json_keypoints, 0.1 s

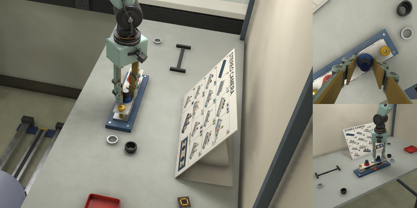R 641 254 894, 1 0 -100, -65 -76 0, 47. Base. Camera 889 -829 1851, -9 74 -67, 98 19 8
{"arm": {"points": [640.4, 253.7, 1013.7, 662.7, 279.3, 893.8, 619.5, 228.2, 893.6]}, "base": [0.0, 0.0, 0.000]}

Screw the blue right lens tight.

{"arm": {"points": [640.5, 253.4, 1013.7, 651.8, 285.4, 893.8, 630.3, 222.1, 893.6]}}
